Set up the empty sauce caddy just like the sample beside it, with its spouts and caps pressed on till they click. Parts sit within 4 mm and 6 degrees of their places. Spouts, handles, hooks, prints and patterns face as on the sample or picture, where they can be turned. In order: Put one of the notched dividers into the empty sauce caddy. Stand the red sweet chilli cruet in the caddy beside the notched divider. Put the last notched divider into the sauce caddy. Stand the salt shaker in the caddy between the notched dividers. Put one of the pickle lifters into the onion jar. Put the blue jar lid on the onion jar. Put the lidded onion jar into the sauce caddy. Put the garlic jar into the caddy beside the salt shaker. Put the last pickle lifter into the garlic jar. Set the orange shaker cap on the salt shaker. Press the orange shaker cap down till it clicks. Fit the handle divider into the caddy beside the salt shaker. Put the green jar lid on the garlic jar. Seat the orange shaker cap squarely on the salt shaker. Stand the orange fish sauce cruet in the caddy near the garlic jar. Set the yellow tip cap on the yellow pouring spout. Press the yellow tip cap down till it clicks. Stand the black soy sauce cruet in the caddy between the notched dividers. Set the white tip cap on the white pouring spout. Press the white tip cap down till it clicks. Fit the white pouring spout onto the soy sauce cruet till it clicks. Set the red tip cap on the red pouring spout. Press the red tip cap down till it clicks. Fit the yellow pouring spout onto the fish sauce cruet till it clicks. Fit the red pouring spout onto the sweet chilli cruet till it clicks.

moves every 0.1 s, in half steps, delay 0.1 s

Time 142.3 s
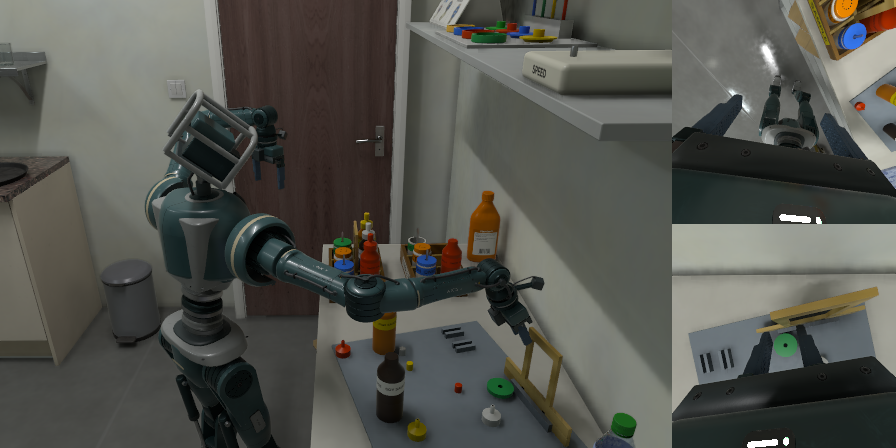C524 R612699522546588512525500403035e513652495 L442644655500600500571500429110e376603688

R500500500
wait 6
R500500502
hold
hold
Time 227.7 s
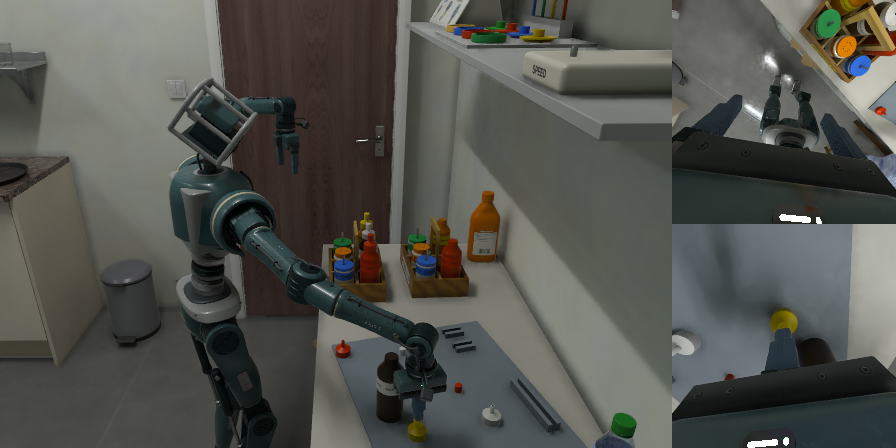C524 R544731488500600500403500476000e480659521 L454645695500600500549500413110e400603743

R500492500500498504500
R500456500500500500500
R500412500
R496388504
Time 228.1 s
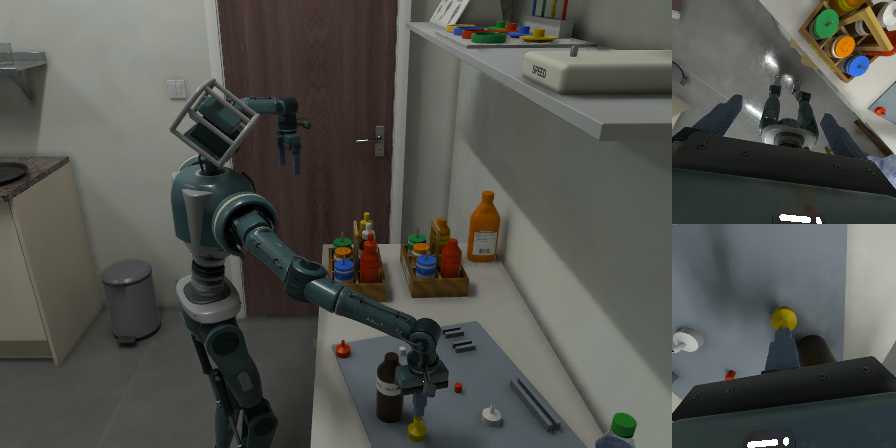C524 R544725488499600501403499476000e478655520 L455644693499600500549500413110e400603743

R492388508
R489396514500498500540
R477410529500498500540
R462428543500500500540
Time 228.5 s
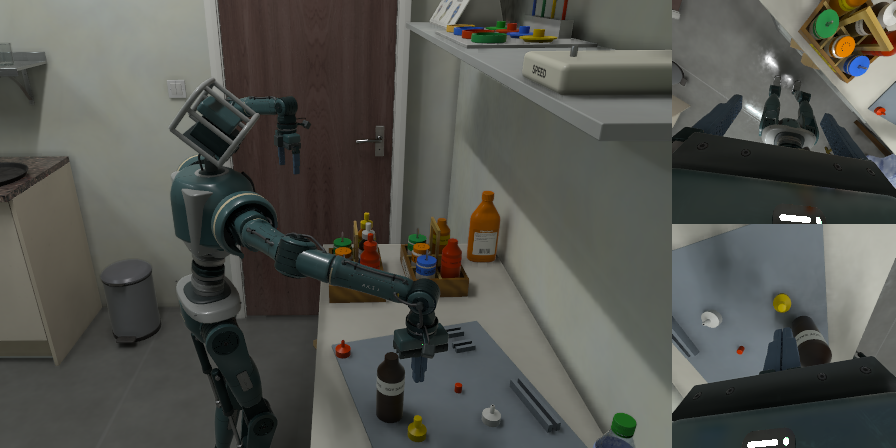C524 R542702490499600500403500475005e474638518 L455644694500600500549500413110e400603743

R450460556500502498540
R444488562500500498540e438428500
R456506550502500500540
R473512531502500502540
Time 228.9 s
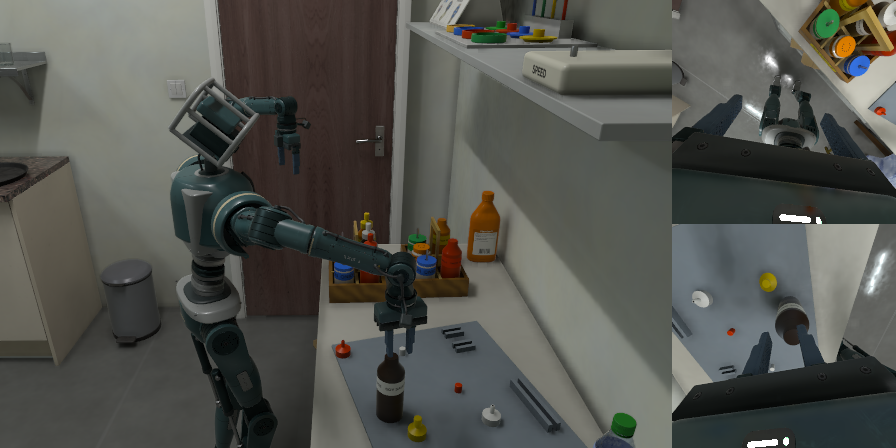C524 R532694502501600500403501475041e461620517 L455644694500600500549500413110e400603743

R490510514502500500540
R498506504500500500500
hold
hold
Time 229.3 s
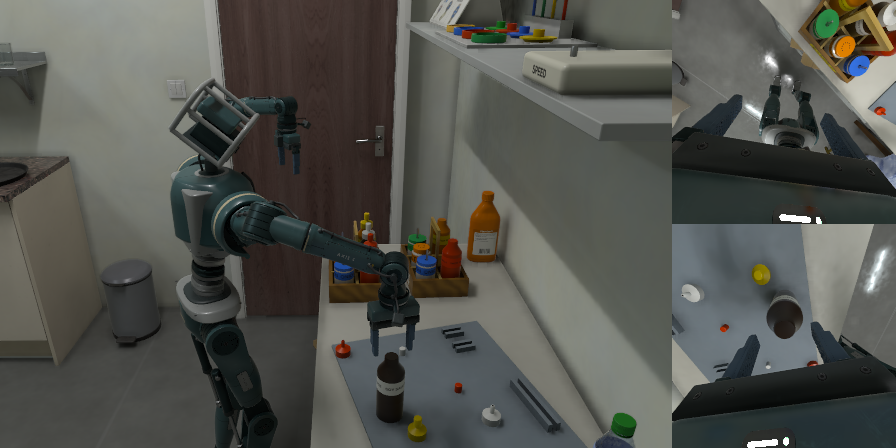C524 R530695505500600500403500475081e458617517 L455644694500600500549500413110e400603743

hold
hold
hold
R500512498502500502500
R500524498
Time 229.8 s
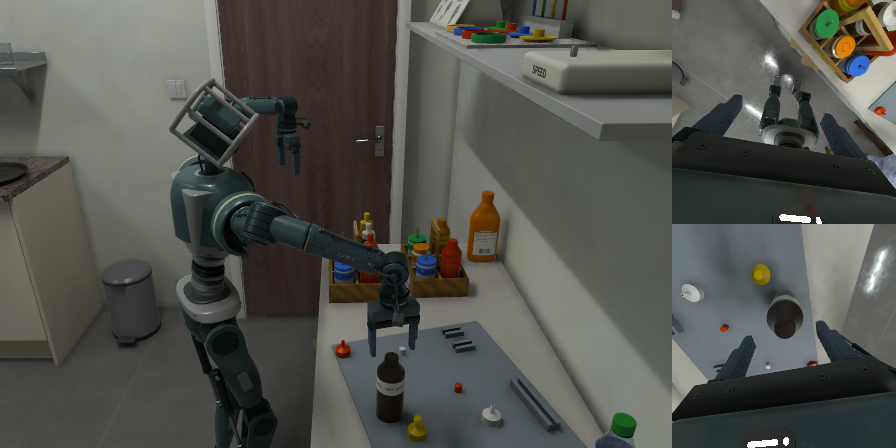C524 R530696505500600500403500475085e458617517 L455644694500600500549500413110e400603743

R500536498
R500544500
R500552500
R500554500
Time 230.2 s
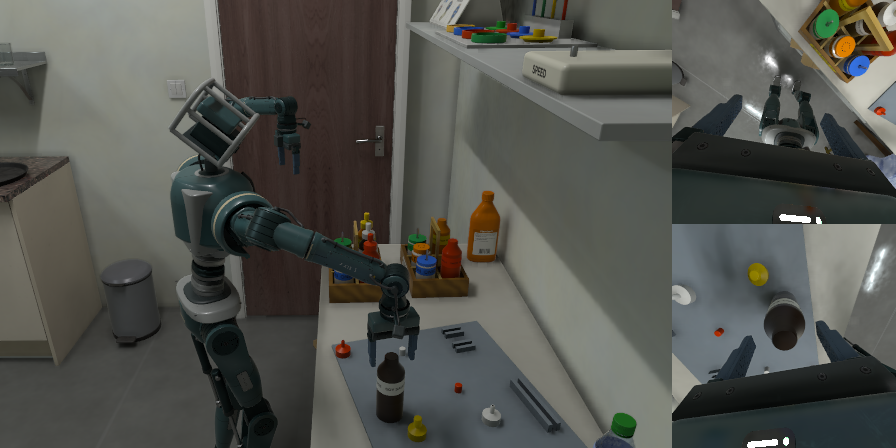C524 R530705504499600501403500475085e461621516 L455644694500600500549500413110e400603743

R500546498
R500536500
R500522500
R500512500
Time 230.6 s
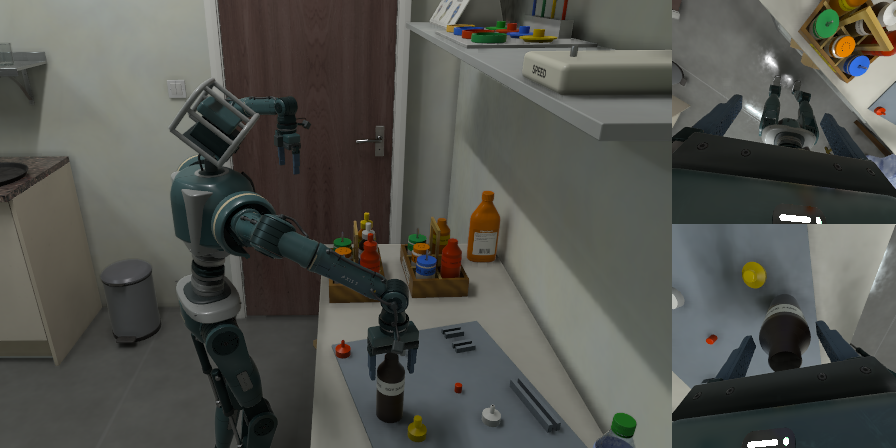C524 R530713504499600501403500475085e462624516 L455644694500600500549500413110e400603743

hold
R500502500
R500500500500500502478
hold
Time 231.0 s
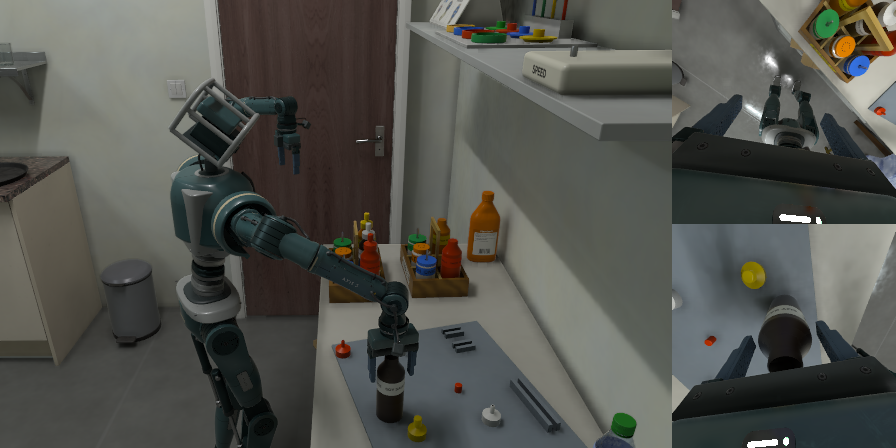C524 R530714504499600501403499475082e463625516 L455644694500600500549500413110e400603743

R500500500500500500500
hold
hold
hold
R500498500500500500497
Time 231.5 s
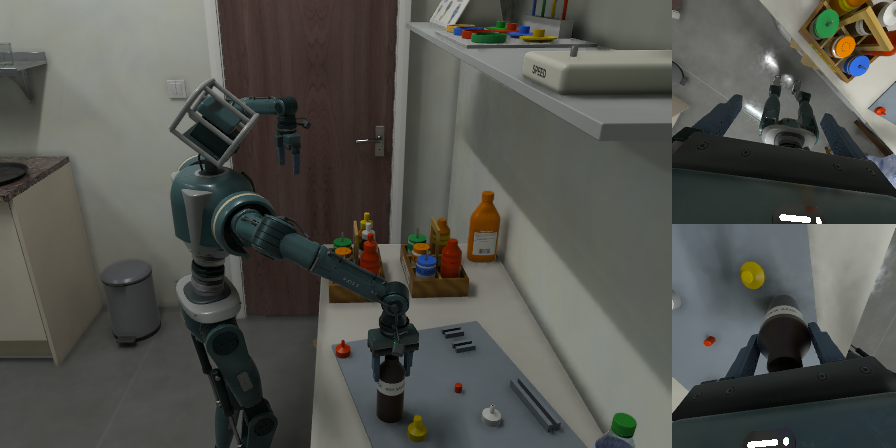C524 R530714504499600501403499475066e463625516 L455644694500600500549500413110e400603743

R500490500
R500478500
R502452500
R500432500
R498416502
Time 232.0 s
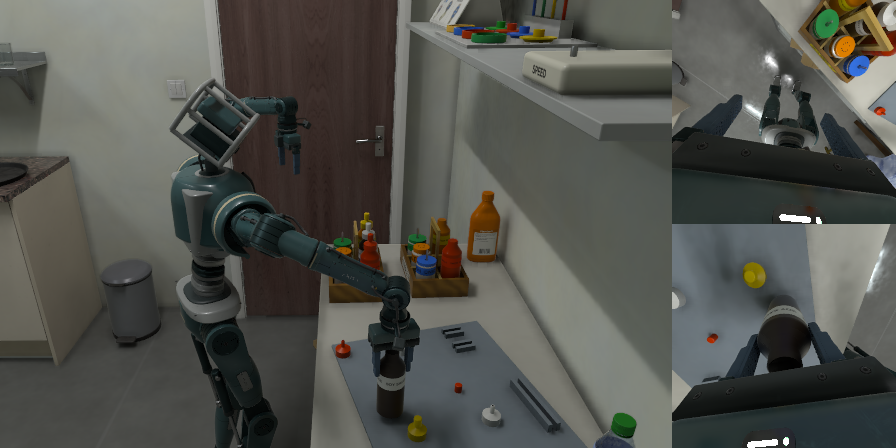C524 R530708504498600501403499475066e462624516 L455644693499600500549500413110e400603743

R498418502
R500438500e490476506
R500464500e496482506
R498482500
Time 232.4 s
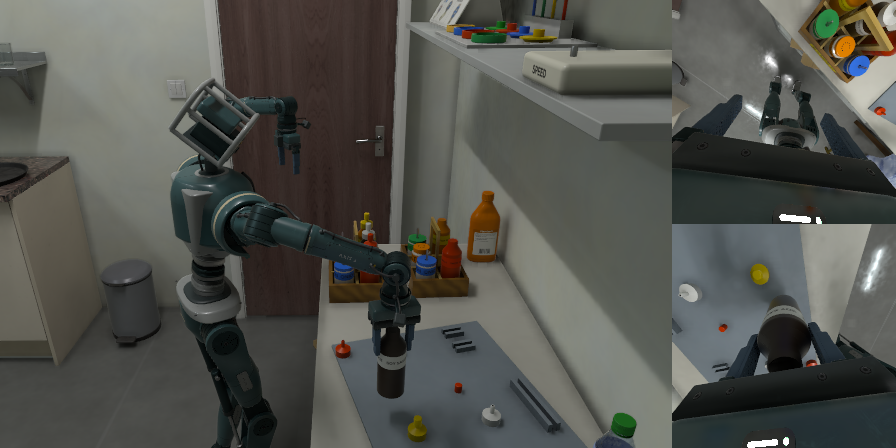C524 R530694504499600501403499475066e459617517 L455644694500600500549500413110e400603743

hold
hold
hold
B503503503
B511509511
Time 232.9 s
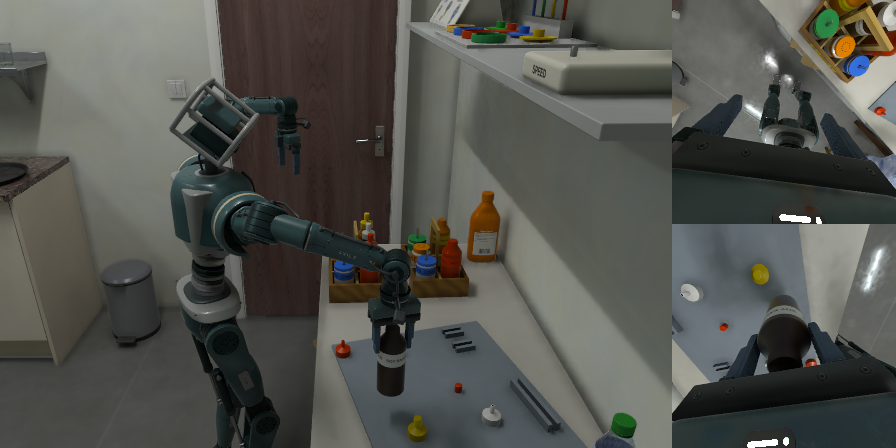C524 R530694504499600501403499475066e459617518 L455644694500600500549500413110e399603743

B519516520
B523519524
B519516520
B509508510
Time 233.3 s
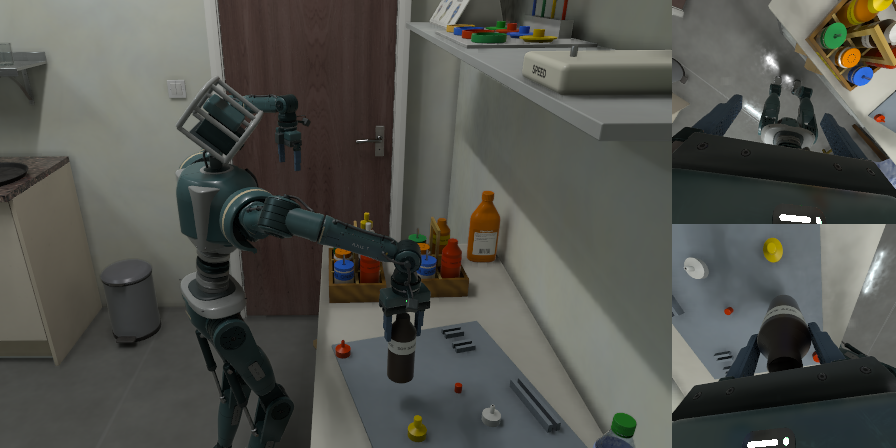C524 R540693522499600501405499470066e469617532 L455644707499600500554500416110e396603754

hold
B499500499
B501501501
B503502503
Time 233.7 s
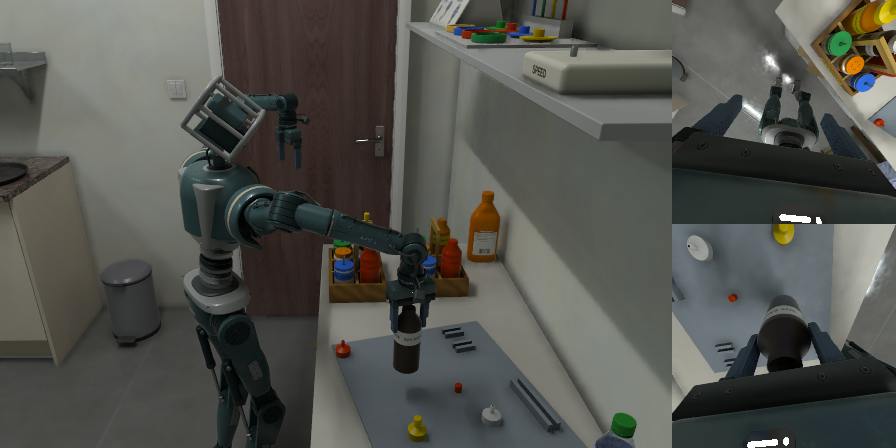C524 R541694524499600501405499469066e470617534 L454644708500600500555500416110e396603754

R502492506 B504503504
B505504504
B505504505
B506504506
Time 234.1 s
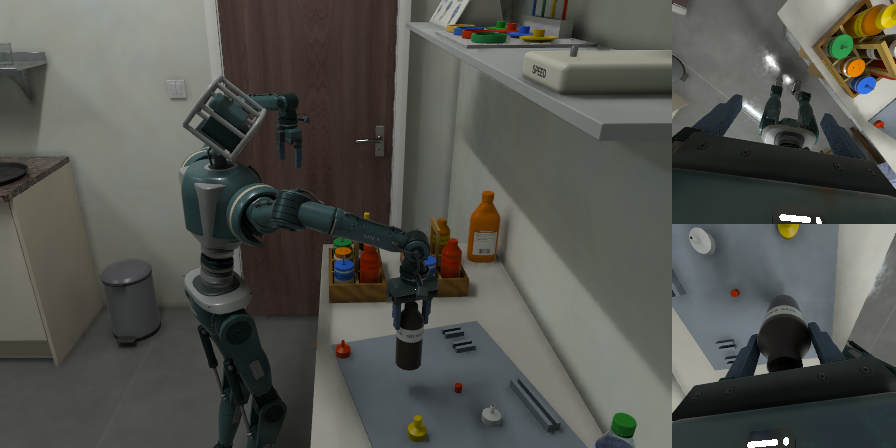C524 R544693528499600501405499468066e472617537 L454644711500600500556500417110e395603757

B506505507
B507506507
B507506507
B507506508
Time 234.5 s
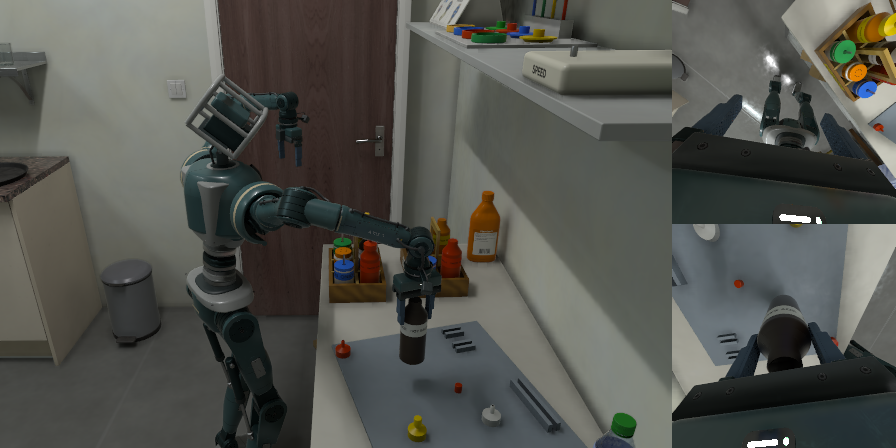C524 R547693535499600501406499466066e475617542 L454644716500600500557500418110e394603760

B508507508
B508507508
B508507508
B508507509
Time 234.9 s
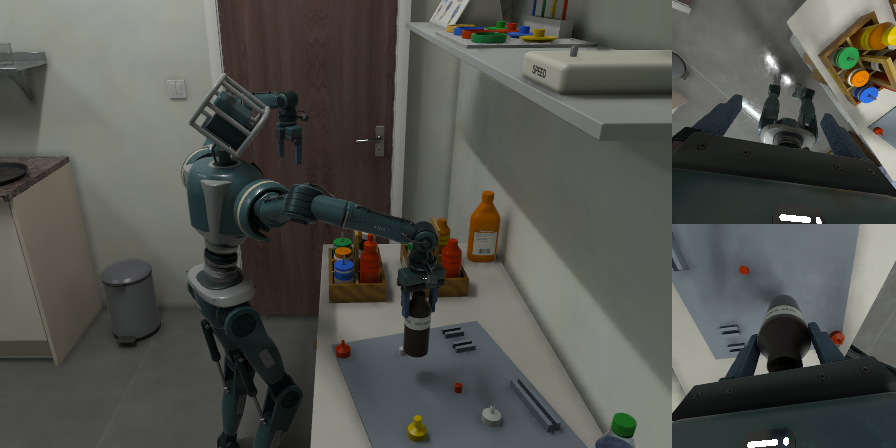C524 R551693543499600501407499464066e479617548 L453644722500600500559500419110e392603764

B508507509
B508507509
B508507508
B508506508
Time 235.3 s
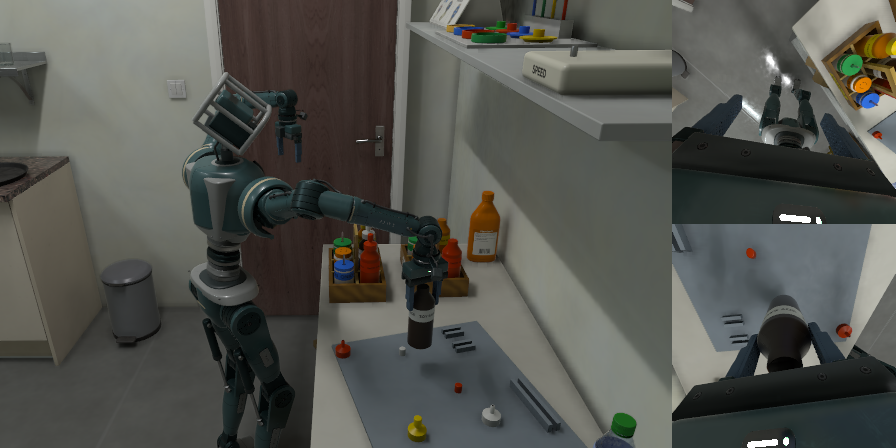C524 R554693550499600501408499461066e482617553 L452644727500600500561500421110e390603767

B508506508
B507506508
B507506507
B506505506
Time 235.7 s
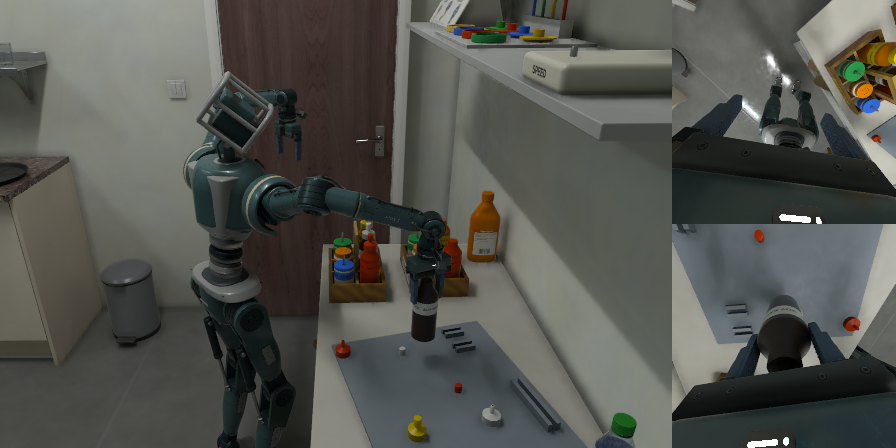C524 R558694559498600501409499459066e486617561 L451644733500600500563500423110e388603772

B506504505
B505504505
B504504505
B503503504
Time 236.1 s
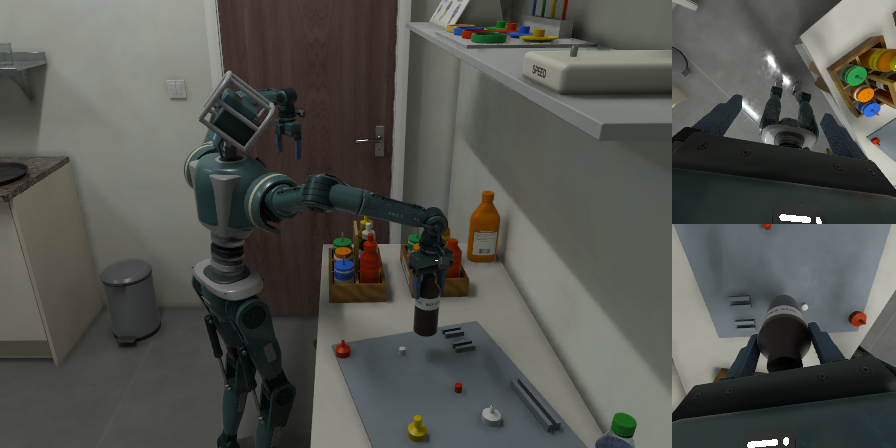C524 R560694564498600501410499457066e488617565 L451644736500600500564500424110e387603774

B503502503
hold
B501501501
hold
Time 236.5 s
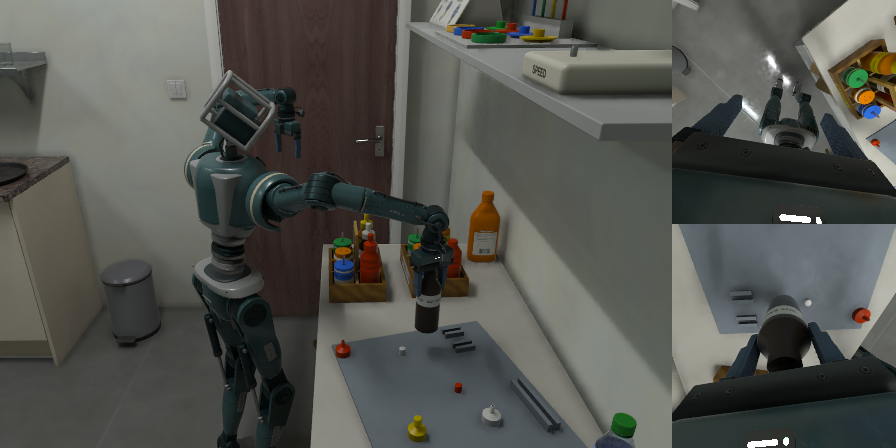C524 R561694567498600501410499457066e489617566 L450644738500600500565500424110e386603775

hold
hold
B501501501
hold
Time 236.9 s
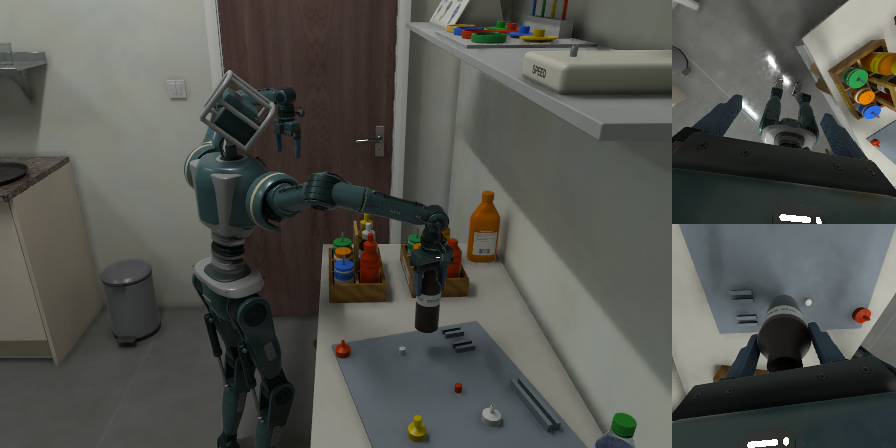C524 R561693567498600501410499457066e489617566 L450644738500600500565500424110e386603776

B502501502
B502501502
B502502502
B503502502
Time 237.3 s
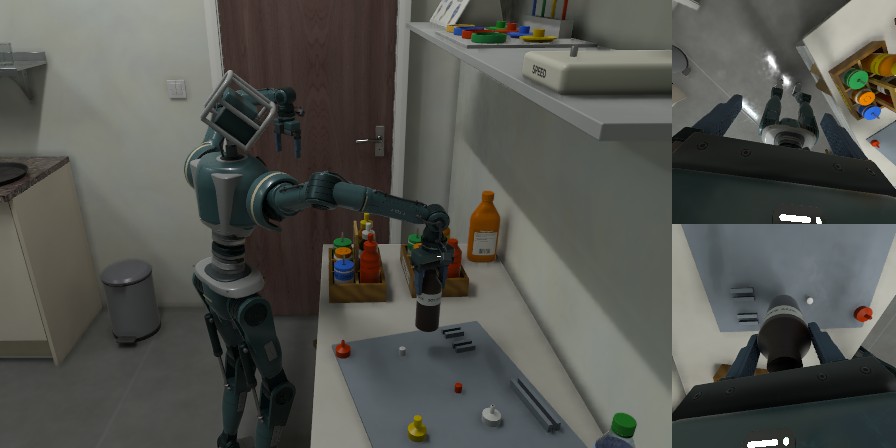C524 R562693569499600501410499456066e489617567 L450644739500600500566500424110e386603776

B503503503
B503503503
B503503503
B503502504
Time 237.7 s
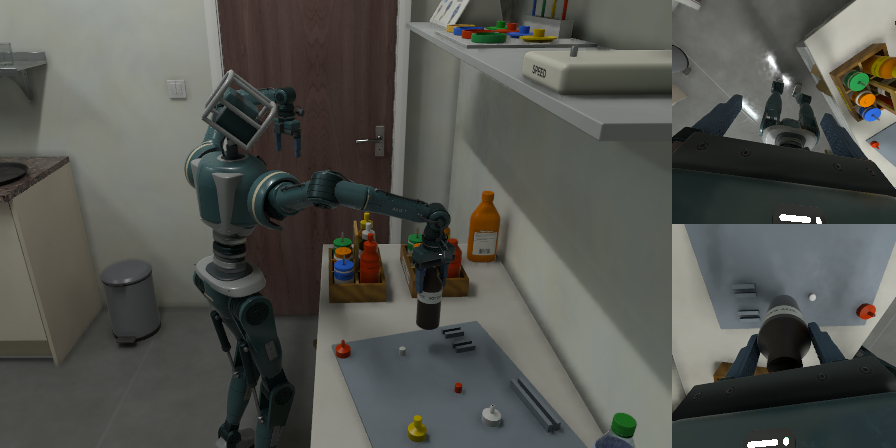C524 R563693572498600501410499455066e490617570 L450644741500600500566500425110e385603778

B503503504
B504503504
B504503504
B504503504
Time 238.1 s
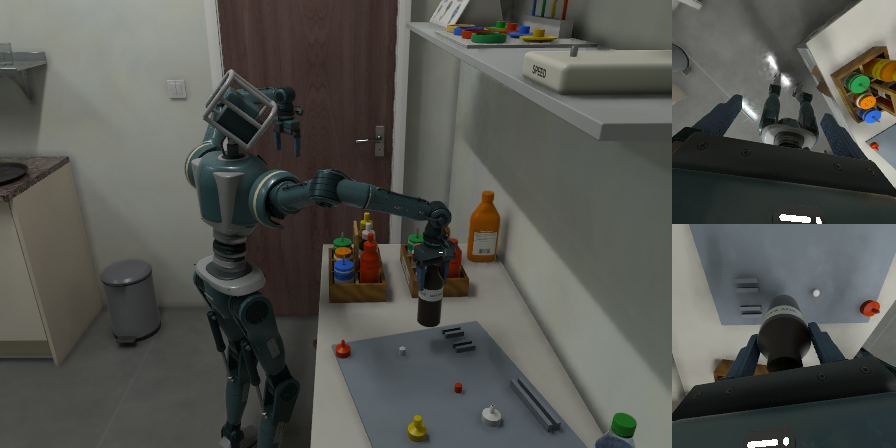C524 R564693576499600501411499454066e492617573 L449644744500600500567500426110e384603780

B504503504
B504504504
B504504504
B504504505
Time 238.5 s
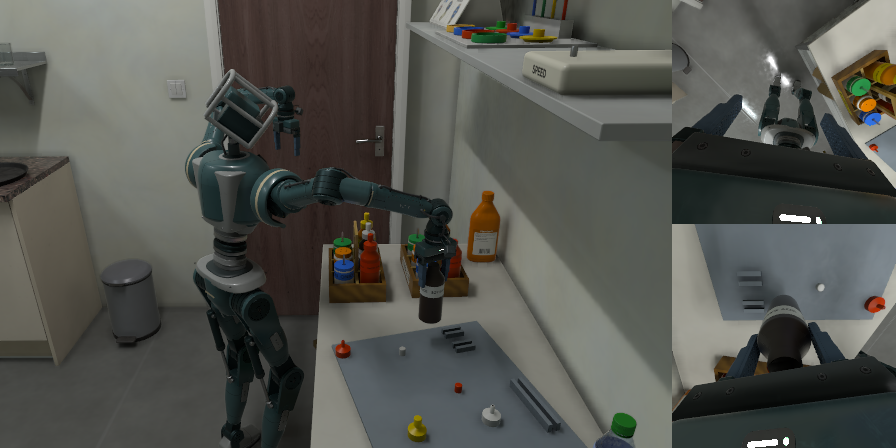C524 R565694579498600501412499453066e493617576 L448644746500600500568500427110e383603781

B505503505
B505503504
B504503504
B503503504
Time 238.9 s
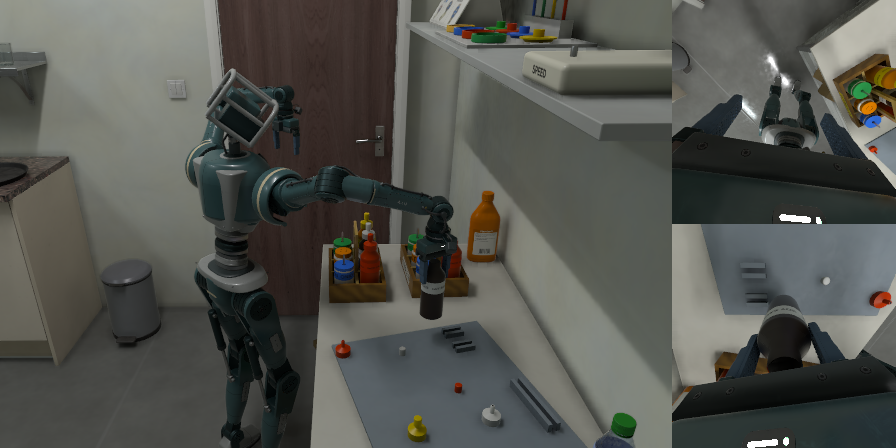C524 R567694585498600501412499452066e495617580 L448644749500600500569500428110e382603784

B504503504
B504503504
B504503504
B503503504
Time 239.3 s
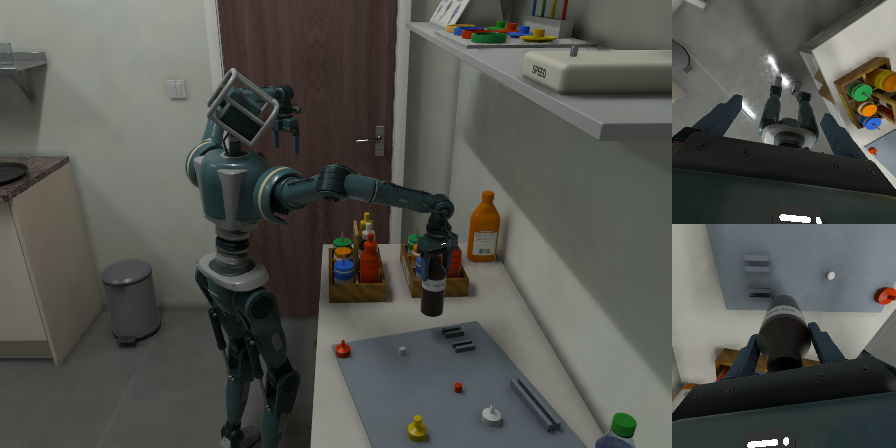C524 R568694589498600501413499451066e496617583 L447644752500600500570500428110e381603786

B503503503
B503503503
B503502503
B503502503
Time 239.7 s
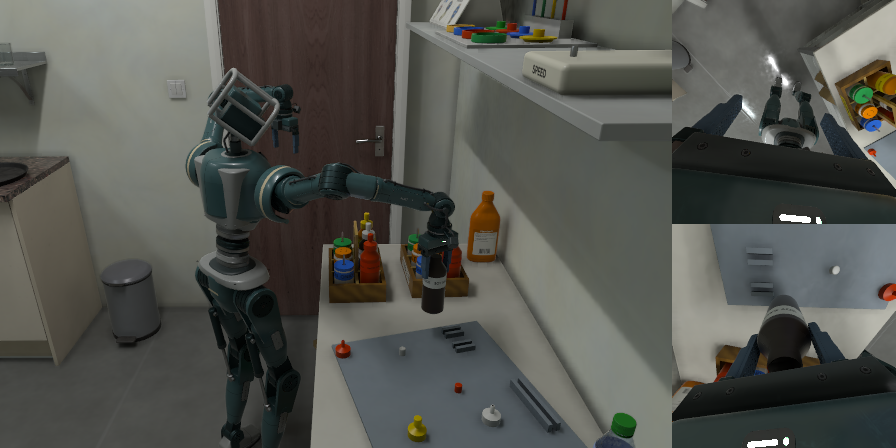C524 R569693592498600501413499450066e497617586 L446644754500600500571500429110e380603787

B502502502
B502502502
hold
B501501501
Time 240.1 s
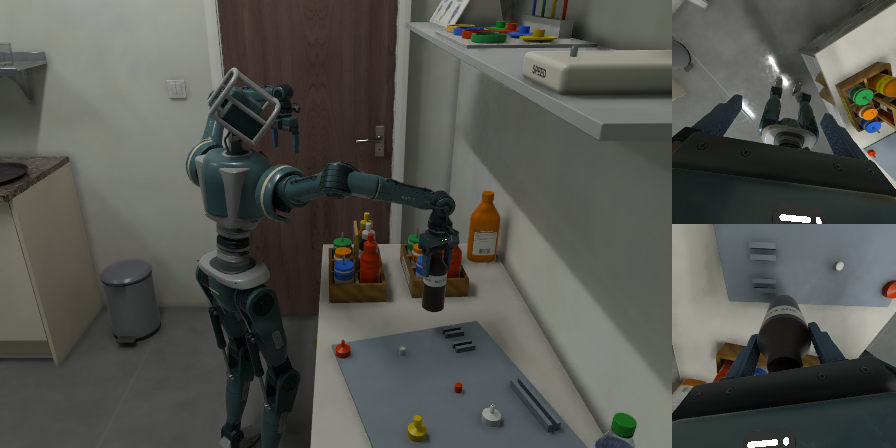C524 R570693594498600501414499450066e498617587 L446644756500600500571500430110e379603788

hold
hold
B501500501
hold
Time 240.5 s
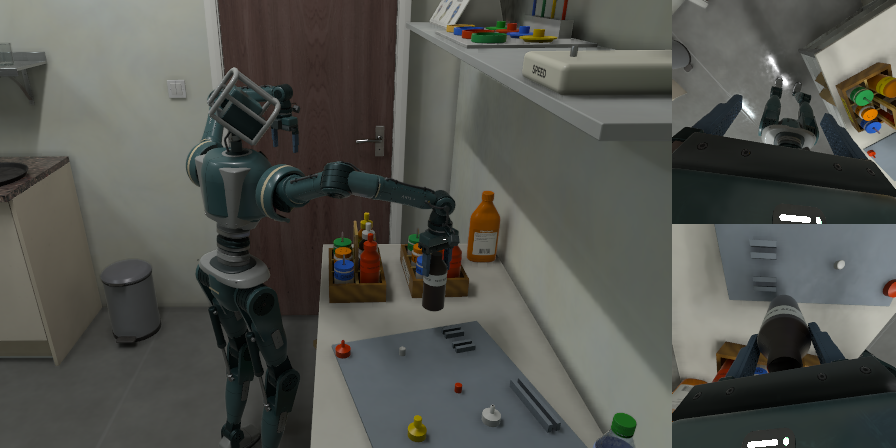C524 R570693595498600500414499449066e498617588 L446644756500600500571500430110e379603788

hold
hold
hold
R500480502
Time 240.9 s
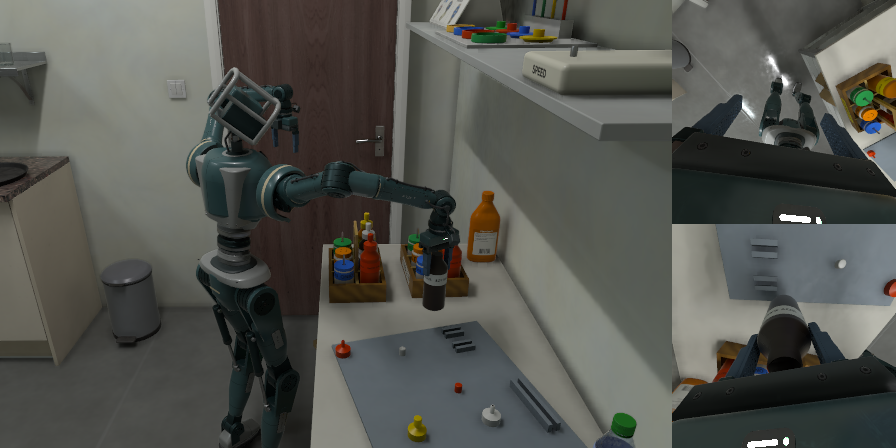C524 R570693595498600500414499449066e498617588 L446644756500600500571500430110e379603788

R501462504500498500500
R507442512500488500500
R512434517500476500500
R517442521500468500500
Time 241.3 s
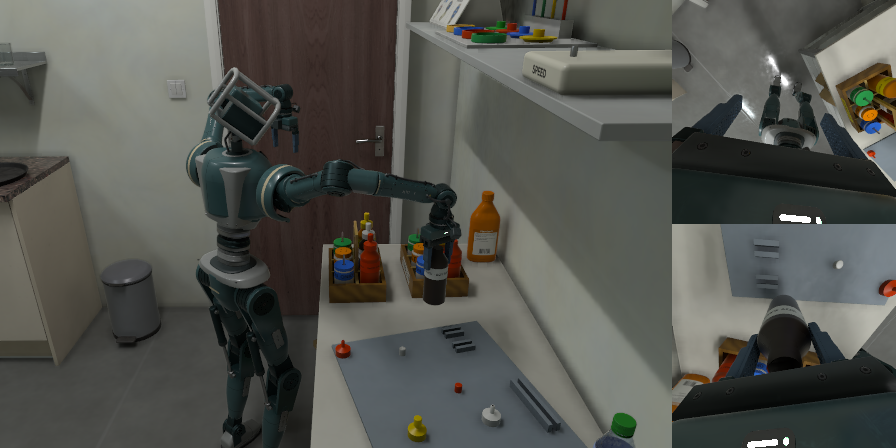C524 R572685597498600501417499444066e498615589 L446644756500600500571500430110e379603788

R517456521500462500500
R514468520500460498500
R512472519500460498500
R512474519500460500500
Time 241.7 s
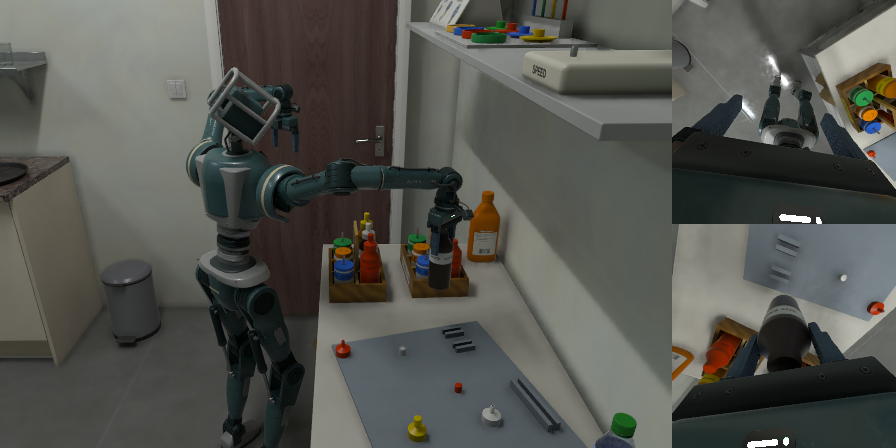C524 R575677601498600500436499423066e501617590 L446644756500600500571500430110e379603788

R514476520500462500500
R513478522500462500500
R513478522500460498500
R513478522499460498500
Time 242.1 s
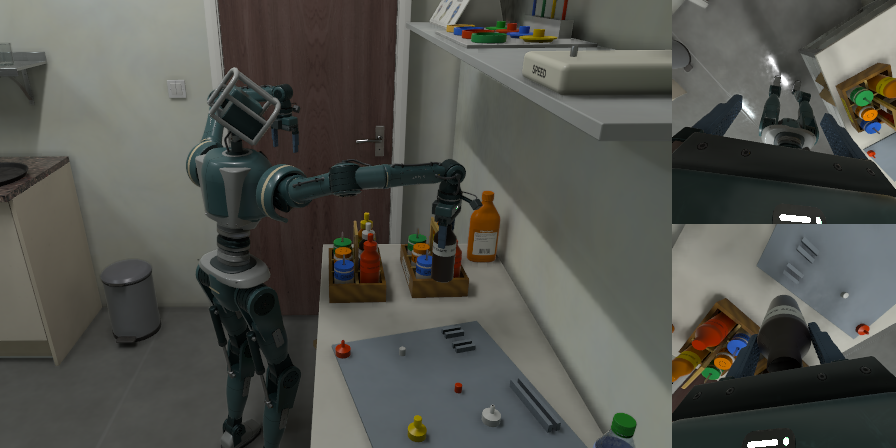C524 R578674605498600500457499410066e504618592 L446644756500600500571500430110e379603788

R513480522500462500500e515498516
R513480524500462500500
R513482524500460500500
R511482523500460500500
